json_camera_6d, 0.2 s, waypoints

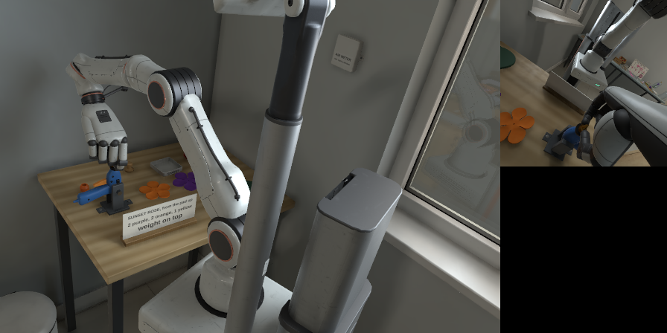R -414 2 1270, -14 85 50, 61 47 -63, 0, tips 19 51 154, 26 81 156, 9 64 89, -15 61 80, -31 59 73. Base. Camera 859, 16 -85 -50
{"arm": {"position": [-0.414, 0.002, 1.270], "rotation": [0.778, -0.217, 0.590, 0.612, 0.475, -0.632], "gripper": 0.000, "thumb": [0.019, 0.051, 0.154], "index": [0.026, 0.081, 0.156], "middle": [0.009, 0.064, 0.089], "ring": [-0.015, 0.061, 0.080], "little": [-0.031, 0.059, 0.073]}, "base": [0.000, 0.000, 0.000]}

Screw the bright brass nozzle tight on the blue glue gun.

{"arm": {"position": [-0.415, 0.003, 1.272], "rotation": [0.827, -0.168, 0.536, 0.541, 0.494, -0.680], "gripper": 0.000, "thumb": [0.030, 0.074, 0.143], "index": [0.030, 0.060, 0.143], "middle": [0.009, 0.064, 0.089], "ring": [-0.015, 0.062, 0.079], "little": [-0.030, 0.058, 0.073]}, "base": [0.000, -0.001, 0.001]}
